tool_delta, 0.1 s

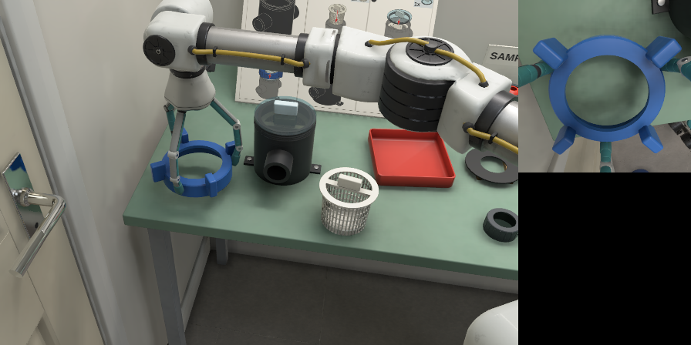R -108 664 762, 0 100 0, 64 -1 -77, 124, tips 0 -65 199, 59 36 200, -61 37 199. Camera 1518, 1 67 74, 100 -1 0

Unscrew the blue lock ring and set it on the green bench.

R500500529500500500485t500547495i435465487m564464488
